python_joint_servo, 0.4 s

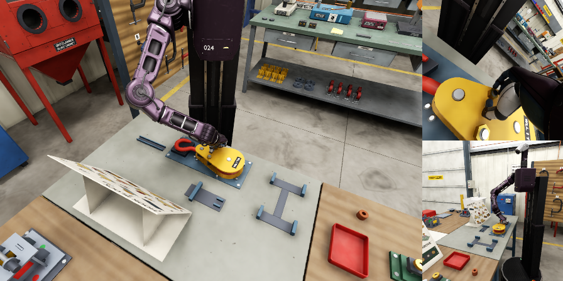R joints 54 23 -113 93 92 -46 -84, 247 0 59, 1 0 -100, -81 58 -1, 15, tips 14 20 90, 14 59 91, 6 36 62, -8 34 55, -18 33 50. Torso joints 908. Base. Camera 918 -58 787, -70 4 -71, 4 100 2
arm.servo_j([0.938, 0.408, -1.968, 1.615, 1.610, -0.805, -1.459])
arm.gripper.move(0.015)
arm.move_thumb(0.014, 0.020, 0.090)
arm.move_index(0.014, 0.059, 0.091)
arm.move_middle(0.006, 0.036, 0.062)
arm.move_ring(-0.008, 0.034, 0.055)
arm.move_little(-0.018, 0.033, 0.050)
torso.move(0.908)
base.move(0.000, 0.000, 0.000)

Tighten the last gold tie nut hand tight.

arm.servo_j([0.991, 0.138, -2.048, 1.433, 1.655, -1.243, -2.056])
arm.move_middle(0.006, 0.036, 0.061)
arm.move_little(-0.018, 0.032, 0.050)
